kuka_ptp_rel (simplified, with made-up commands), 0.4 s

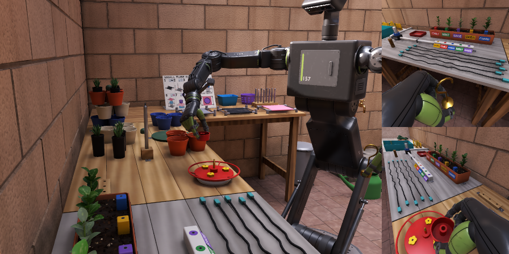R joints 88 57 -107 87 115 -26 13, 561 -215 161, -10 52 -85, 98 19 0, 30, tips 15 16 124, 15 78 125, 6 45 63, -10 43 56, -22 42 50. L joints 5 68 -12 103 78 -42 32, 481 341 142, 9 -55 -83, -99 -16 0, 10, tips 16 -29 124, 15 -63 125, 7 -45 63, -10 -43 56, -22 -42 51. Torso joints 432. Base. Camera 1415 611 469, -67 -70 -23, -72 69 0

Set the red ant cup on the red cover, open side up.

R: PTP_REL {A1 -7.57, A2 -10.40, A3 5.14, A4 -9.80, A5 8.81, A6 -3.41, A7 -16.07}
R: GRIP(14.6)
L: PTP_REL {A1 -0.16, A2 0.18, A3 0.14, A4 0.23, A5 -0.02, A6 0.04, A7 0.20}
L: GRIP(0.0)
